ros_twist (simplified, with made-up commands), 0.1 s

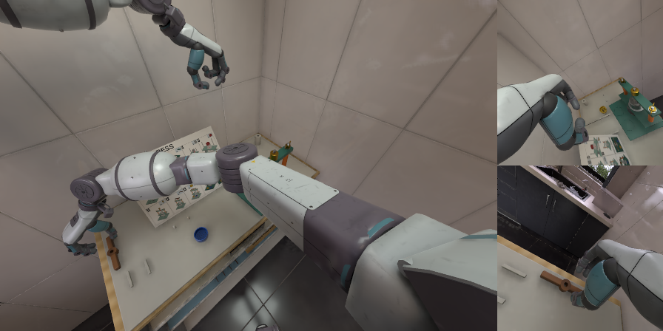R 477 438 910, 0 -3 -100, -41 91 -3, 46, tips 21 25 153, 34 91 155, 9 92 154. L 702 -49 1325, 0 1 -100, -52 86 1, 11, tips 24 -36 133, 26 -81 135, 9 -55 93. Base. Head -15 46. Camera 121 -19 1539, 67 -18 -72, -26 -97 0

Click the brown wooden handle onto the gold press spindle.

right_twist: {linear: {x: -0.001, y: 0.007, z: -0.005}, angular: {x: 0.00, y: 0.00, z: 0.00}}
right_gripper: {position: 0.047}
right_thumb: {thumb_x: 0.000, thumb_y: 0.000, thumb_z: 0.000}
right_index: {index_x: 0.000, index_y: 0.000, index_z: 0.000}
right_middle: {middle_x: 0.000, middle_y: 0.000, middle_z: 0.000}
left_twist: {linear: {x: 0.000, y: 0.000, z: 0.000}, angular: {x: 0.00, y: 0.00, z: 0.00}}
left_gripper: {position: 0.011}
left_thumb: {thumb_x: 0.000, thumb_y: 0.000, thumb_z: 0.000}
left_index: {index_x: 0.000, index_y: 0.000, index_z: 0.000}
left_middle: {middle_x: 0.000, middle_y: 0.000, middle_z: 0.000}
cmd_vel: {linear: {x: 0.000, y: 0.000}, angular: {z: 0.00}}
head: {pan: 0.00, tilt: 0.00}
